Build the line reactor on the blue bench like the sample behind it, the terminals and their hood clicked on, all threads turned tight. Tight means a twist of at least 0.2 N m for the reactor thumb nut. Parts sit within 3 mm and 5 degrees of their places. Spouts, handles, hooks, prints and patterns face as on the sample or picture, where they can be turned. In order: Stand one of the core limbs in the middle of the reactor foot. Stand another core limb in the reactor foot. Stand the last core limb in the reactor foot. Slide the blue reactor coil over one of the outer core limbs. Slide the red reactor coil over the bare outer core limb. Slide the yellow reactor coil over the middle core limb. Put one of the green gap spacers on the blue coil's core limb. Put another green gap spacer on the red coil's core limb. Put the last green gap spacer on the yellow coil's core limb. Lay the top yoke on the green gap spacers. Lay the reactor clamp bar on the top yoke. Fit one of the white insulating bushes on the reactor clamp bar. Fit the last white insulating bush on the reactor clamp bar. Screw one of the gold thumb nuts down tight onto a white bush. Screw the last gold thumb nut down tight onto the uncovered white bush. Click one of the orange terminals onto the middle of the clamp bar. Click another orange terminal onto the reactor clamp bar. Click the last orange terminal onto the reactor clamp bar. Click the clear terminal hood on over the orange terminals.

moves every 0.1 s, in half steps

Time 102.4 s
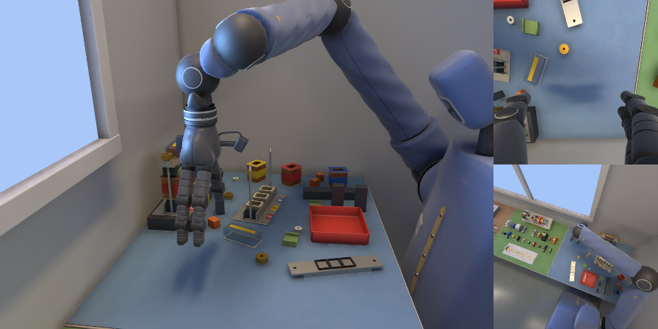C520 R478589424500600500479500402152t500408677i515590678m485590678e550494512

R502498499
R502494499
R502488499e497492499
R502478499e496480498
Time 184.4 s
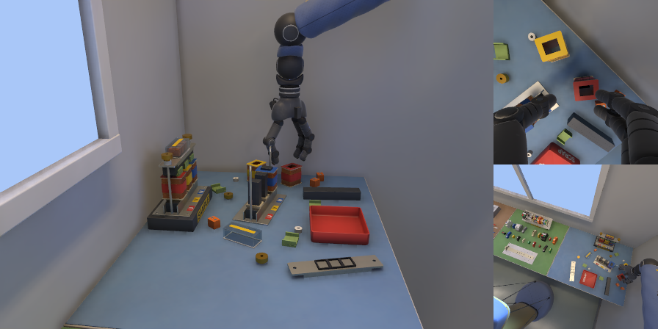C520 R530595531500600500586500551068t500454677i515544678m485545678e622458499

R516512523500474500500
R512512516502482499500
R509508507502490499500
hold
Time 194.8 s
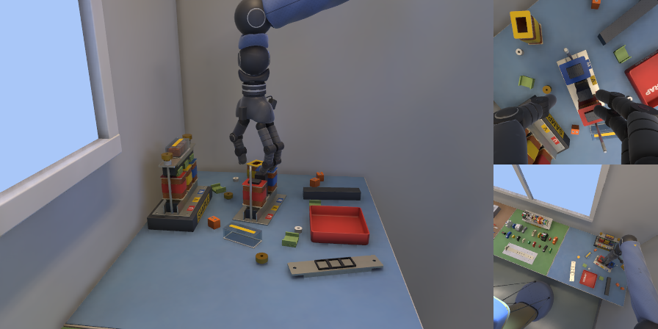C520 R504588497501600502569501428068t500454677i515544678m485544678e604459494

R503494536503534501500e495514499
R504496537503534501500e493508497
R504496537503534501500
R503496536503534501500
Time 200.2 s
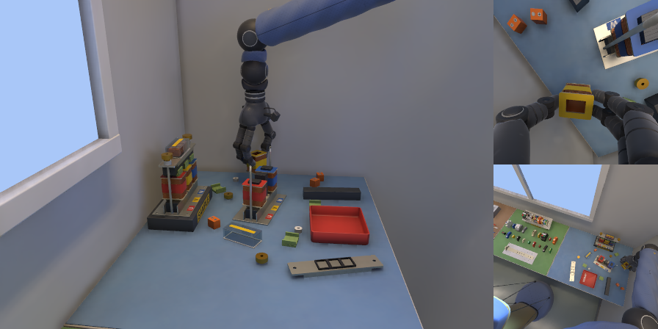C520 R506596539503599510429509430048t500465676i515536678m485535678e599470491

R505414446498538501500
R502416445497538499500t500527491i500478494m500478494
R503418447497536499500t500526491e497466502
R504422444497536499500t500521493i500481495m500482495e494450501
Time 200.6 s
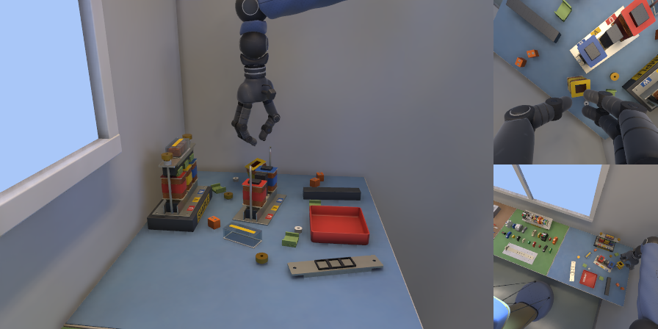C520 R507578527504600508412507453009t500487669i515518673m485518673e605463494

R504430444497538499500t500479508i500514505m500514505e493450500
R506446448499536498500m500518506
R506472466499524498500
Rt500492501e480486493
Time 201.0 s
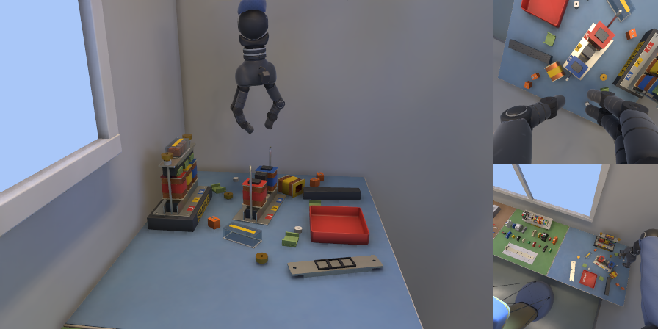C520 R507567517506600507403507476040t500468677i515530678m485530678e607456495

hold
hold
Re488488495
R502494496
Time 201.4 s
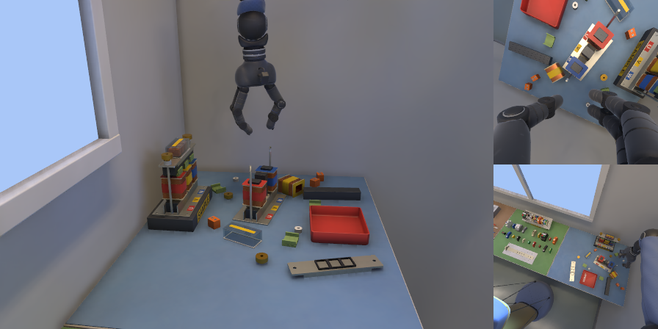C520 R507568517506600506403508476044t500466676i515532678m485532678e606454494

hold
hold
R516502495502492503500t500498500i500502500m500502500
R533510492504484507500t500490500i500510500m500510500e539488512
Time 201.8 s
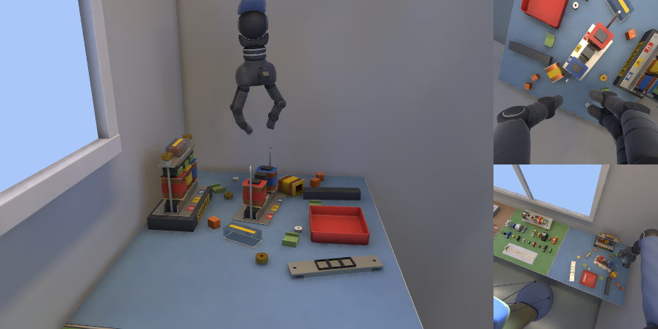C520 R508568517505600507404507474045t500466676i515532678m485533678e608453495

R549516489505478509500i500510500
R556516485506474510500
R561522485506472510500
R559524486507472512500
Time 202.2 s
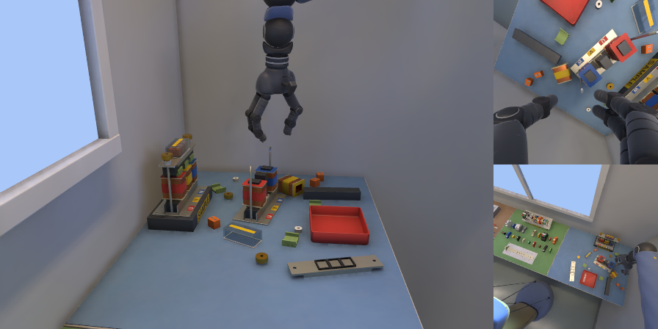C520 R518572515498599512409503459062t500457676i515541678m485541678e626453499

R559530486509472511500
R560538488510472508500
R556554488510474508500
R548564488508476509500
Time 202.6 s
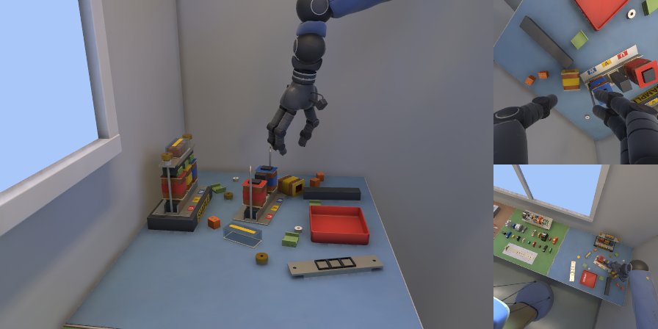C520 R532582513487598518421501438063t500456676i515542678m485542678e644457501

R541556490507482508500
R529540494505488504500
R515520494502492503500
hold
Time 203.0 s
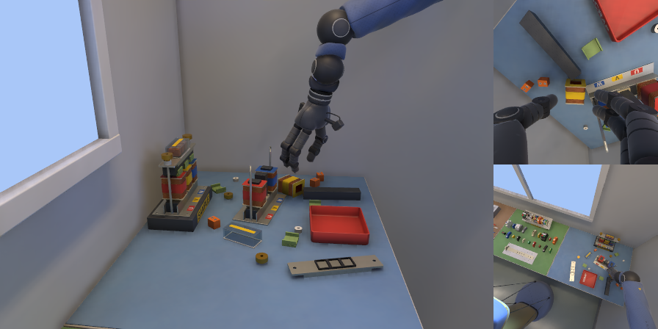C520 R538592511481596520428500430063t500456676i515542678m485542678e651460501

hold
hold
R504502495506500506500
R506508494513500513500
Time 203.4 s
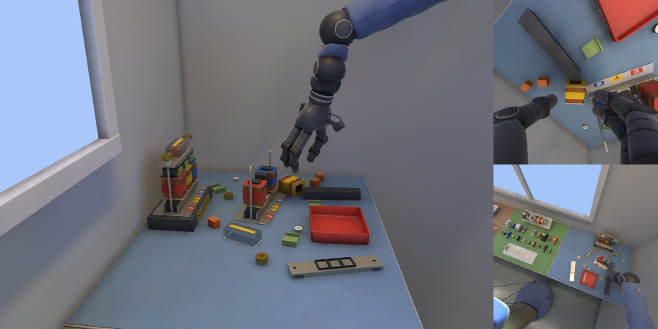C520 R538593511479596521428500430063t500456676i515542678m485542678e653460501

R508514493518500519500
R508518493520500523500
R506520494521502524500
R504522495523502526500
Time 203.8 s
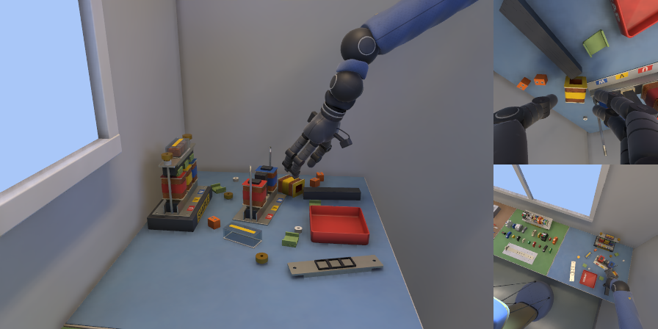C520 R538597511466587535428500430063t500456676i515542678m485542678e660462501

R504524495523500526500
R502524496523500526500
R501526497523500526500
R500526500523500526500
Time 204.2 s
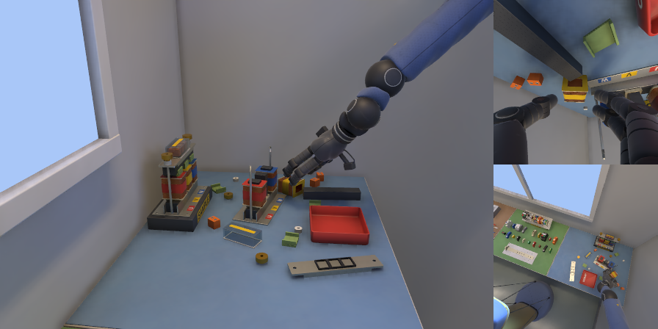C520 R538603511452573549428498431063t500456676i515542678m485542678e661465501

R501522502519500521500
R503516501514500515500
R502508499508498509500
hold
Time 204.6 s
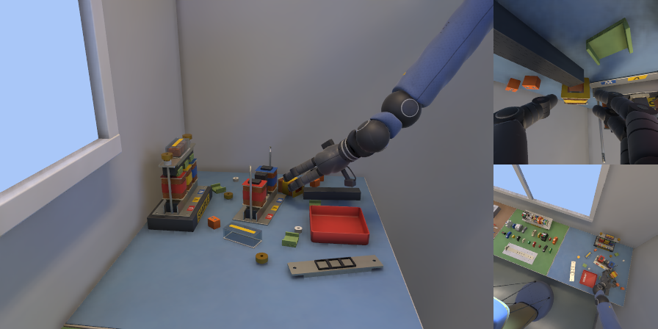C520 R538607512444562556428498430063t500456676i515542678m485542678e657468501

hold
R502496496501500502500
hold
hold
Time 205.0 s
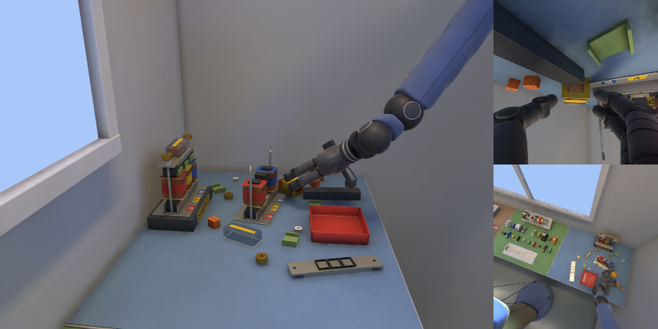C520 R538607512444561556428497430063t500456676i515542678m485542678e657469501

hold
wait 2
R501498497
hold
hold
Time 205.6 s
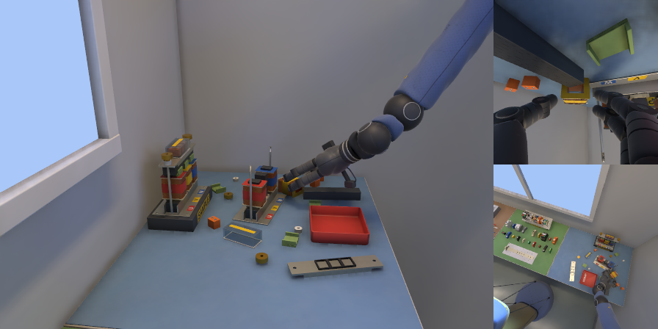C520 R538607512444561556428497430063t500456676i515542678m485542678e657469501

hold
R498506504t500502500i500498500m500498500
R493516509500498500500t500506499i500495499m500495499e490518499
R489518509t500502500i500498500m500498500e486518499
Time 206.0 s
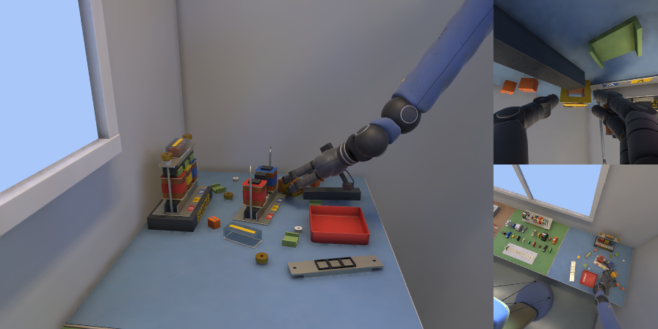C520 R537610513443561555429498430057t500460676i515539678m485539678e656470501

R491516508t500499500i500501500m500501500
R490508506
R496506505
R498502501
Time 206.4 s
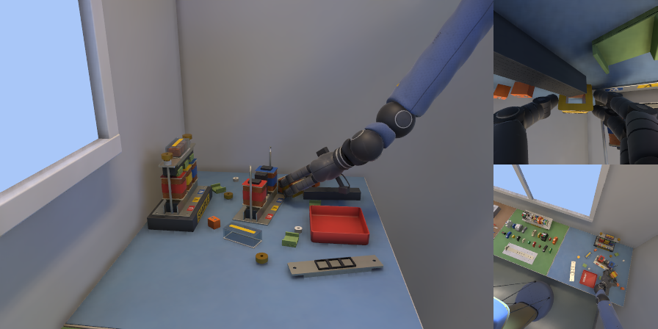C520 R535613515443561555429497430061t500458676i515540678m485541678e653472500

hold
R500498500
hold
hold
Rt500508500i500492500m500492500
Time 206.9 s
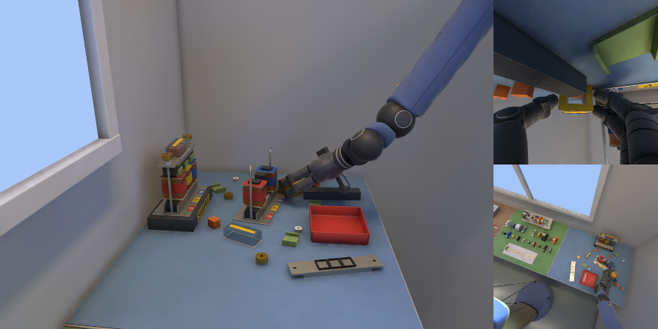C520 R535613515443561555429497429061t500458676i515541678m485541678e653472500

Rt500503500i500498500m500497500
Rt500513497i500489498m500489498
Rt500524492i500481495m500481495
Rt500533488i500475493m500474492
Rt500531489m500475493
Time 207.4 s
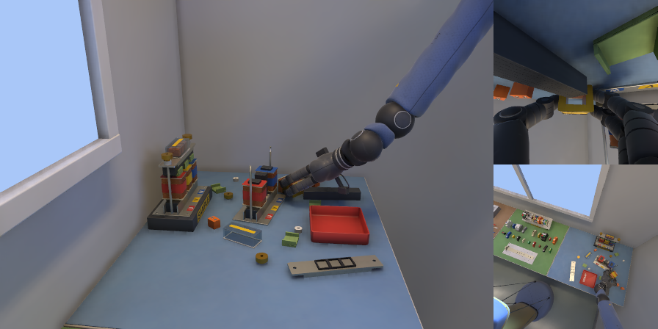C520 R535613515443561555429497430048t500465675i515534677m485535677e652472500

Rt500532489i500475493m500474493
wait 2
R502466496
R506438494497500499500
R506424490489506497500
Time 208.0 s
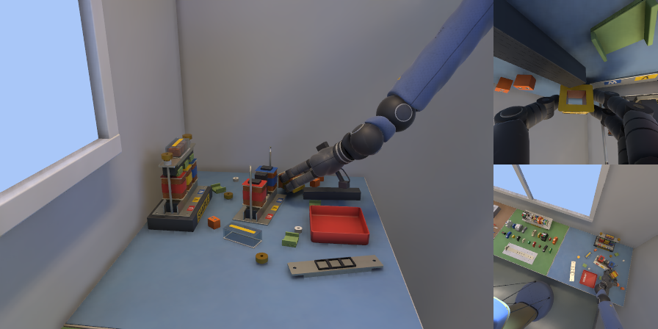C520 R535607515443562555429497430048t500465675i515534677m485535678e658470501

R505424485478514494500
R500430484471516494500
R498440485470518492500
R495446484470518492500
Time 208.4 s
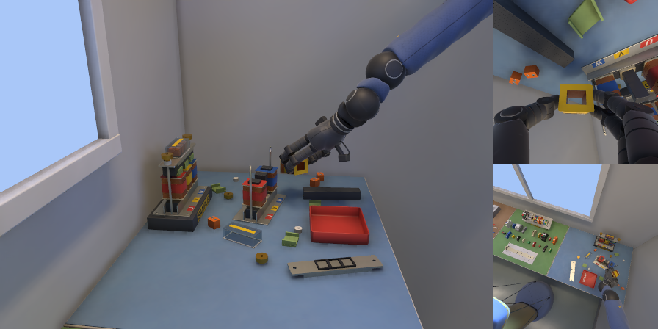C520 R535594511452574547421487440048t500465675i515534677m485535678e666464500

R495450484467518492500
R494454482467518492500
R490454480469518491500
R489458478469518491500
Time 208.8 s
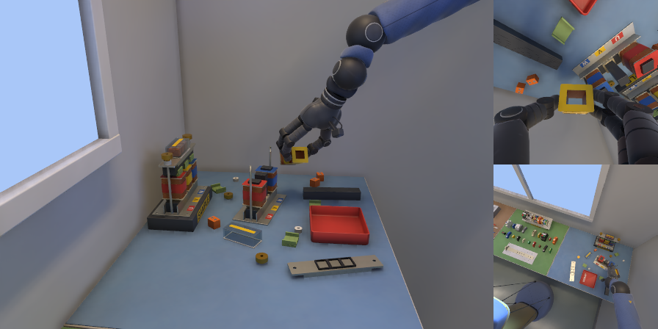C520 R533585508461586533413479455048t500465675i515534677m485535678e664462501

R488464479469520491500
R484466481470520492500
R483470480470518492500
R482474481467518492500
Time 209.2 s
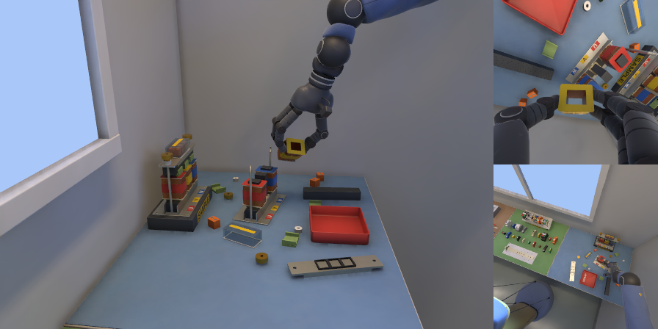C520 R530579504470594517407475473048t500465675i515534677m485535678e658461501

R480476482467518492500e457492502
R478478483470518492500
R476480484470516492500
R476486484468516493500
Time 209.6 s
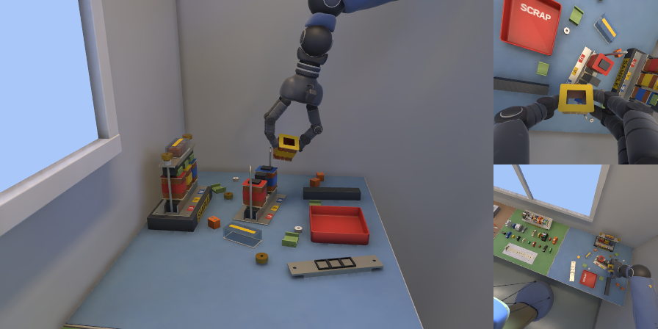C520 R526576500476597500403476490048t500465675i515534677m485535678e650460501

R476488487468518493500
R478492490470518492500
R476494491470518492500
R476496491470518492500
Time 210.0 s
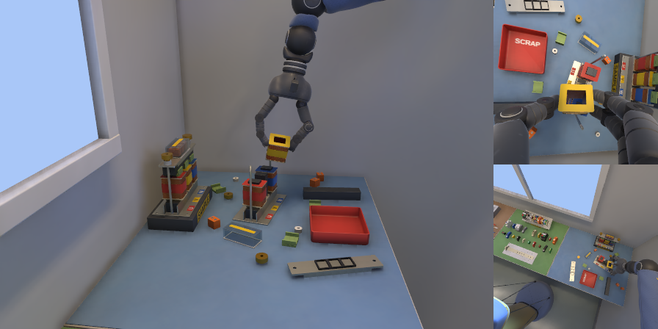C520 R520575497480595477402482511048t500465675i515534677m485535678e641461501

R477498493471516494500e451504496
R478500494469516495500
R479500496468518493500
R482506497470518492500
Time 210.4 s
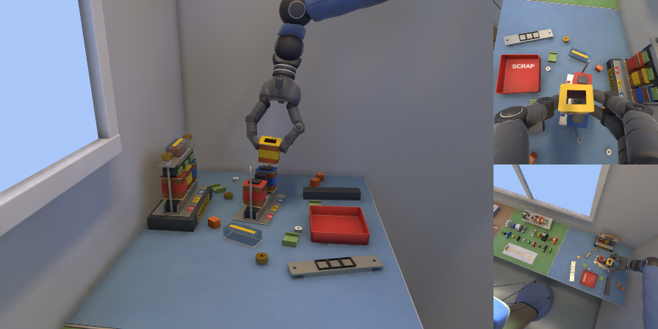C520 R514576496481588457404492527048t500465675i515534677m485535678e632462500

R480510498474516495500
R480520498482510497500
R483524499490506499500
R491514496
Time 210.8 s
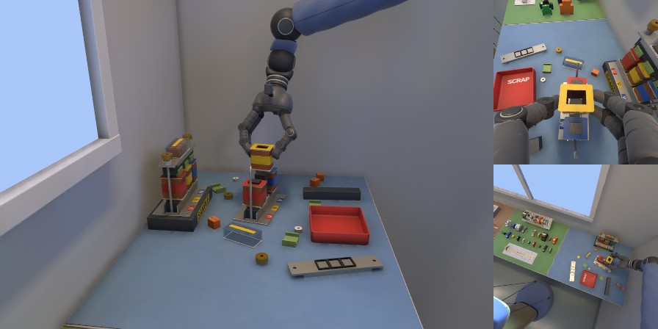C520 R510580496479582446406500535048t500465675i515534677m485535678e623467498

hold
R505494497500500500500
hold
R502494499
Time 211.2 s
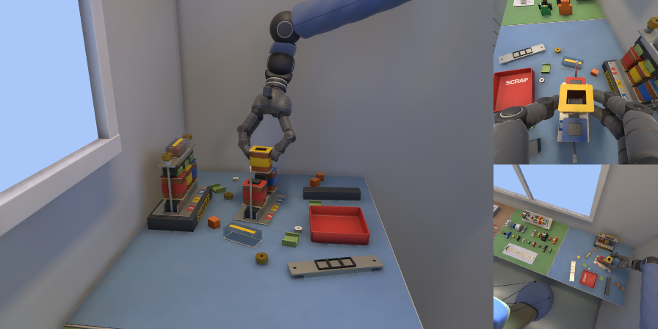C520 R509582496479581445407500536048t500465675i515534677m485535678e623467498

R502496499
R501502497498500501500
R502508496497502502500
R503508498497502502500
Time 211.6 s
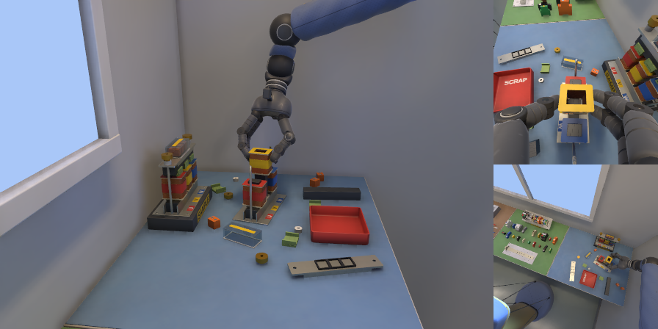C520 R509584496478580444407500537048t500465675i515534677m485535678e623468498

R503504498498500501500
R502502496
R502500496
hold
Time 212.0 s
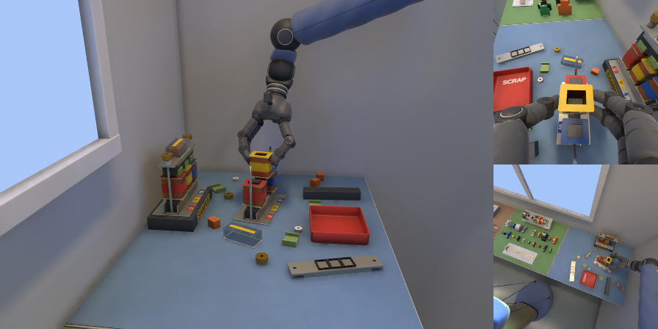C520 R509586496478580444407500537048t500465675i515534677m485535678e622469498

R501494497
hold
hold
R503512498
R503532498
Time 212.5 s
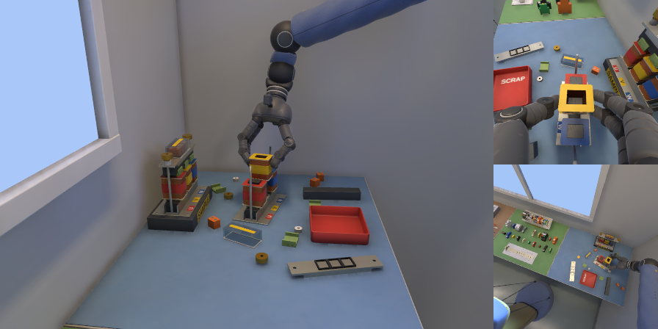C520 R509587496478580444407500537048t500465675i515534677m485535678e622470498

R501544497
R502544499e472522491
R503536498e474518492
R503524498e477518493
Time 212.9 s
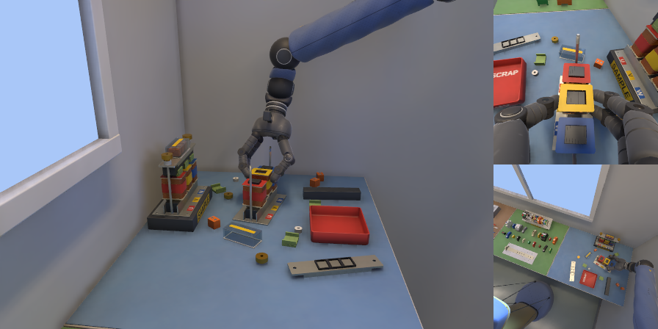C520 R509598496478580444407501536048t500465675i515534677m485535678e618474497

R502514496e480516493
R502506496t500531490m500473492e484512496
R502500499
hold
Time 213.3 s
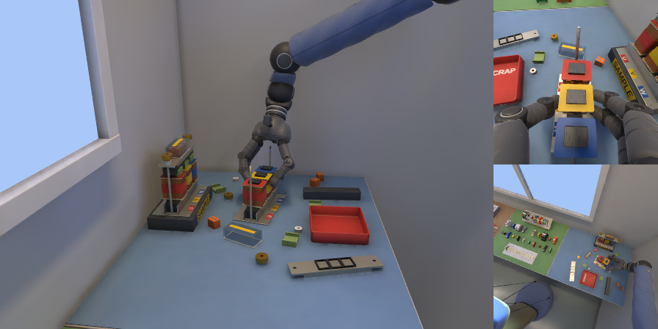C520 R509600496478580444407500536048t500465675i515534677m485535678e617475496

hold
Rt500524493i500480495m500479495
R502496496t500508498i500493499m500493499
R502494496t500499500i500501500m500501500
R502492496t500498500i500502500m500502500
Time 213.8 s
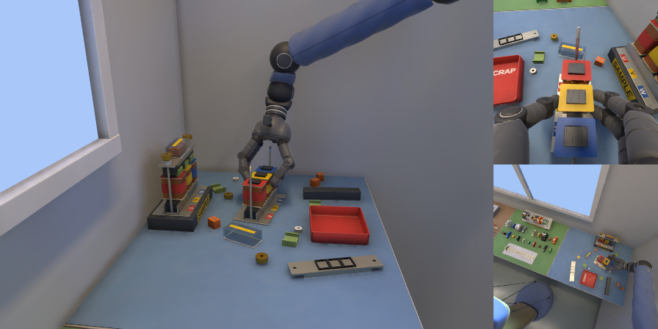C520 R509600496478580444407500537051t500463676i515536678m485537678e617475496

R502490496t500497500i500503500m500503500
R502488496t500497500i500504500m500504500
R502482496t500494500i500505500m500505500
R502472496
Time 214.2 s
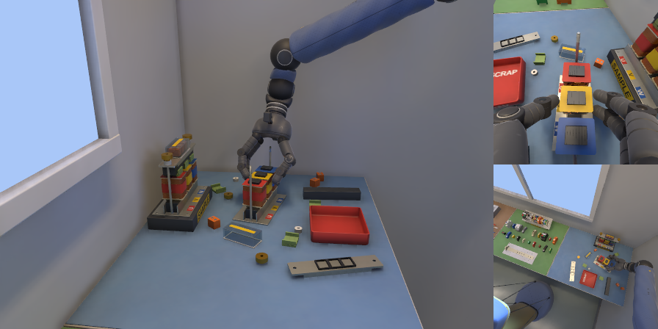C520 R509598496478580444407500537060t500458676i515541678m485541678e618474497

R502456496t500497501m500502500
R499440498501502497500
R489428504503506493500
R476426510508510486500
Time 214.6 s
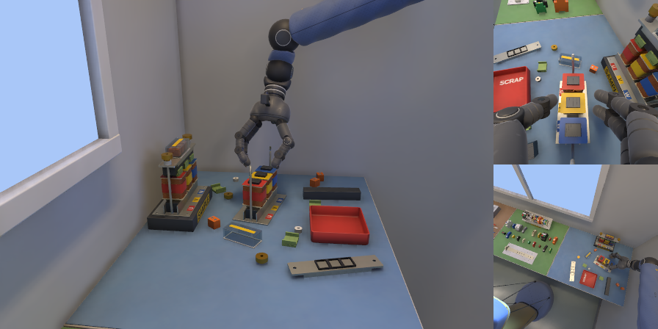C520 R508587496478581445408502539063t500456677i515542678m485542678e621470498

R462448518512516481500e439478487
R452478521516520479500e420484482
R450496525517522478500
R450504530517524478500
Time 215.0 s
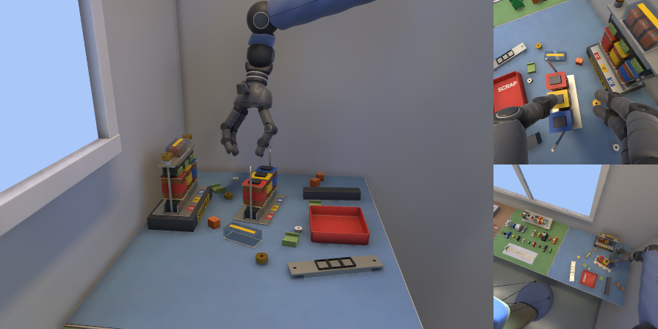C520 R498581502484589457416511553063t500456677i515542678m485542678e608465495

R452514533518524480500
R452524537519524482500
R455532541521526481500
R454536544522526482500
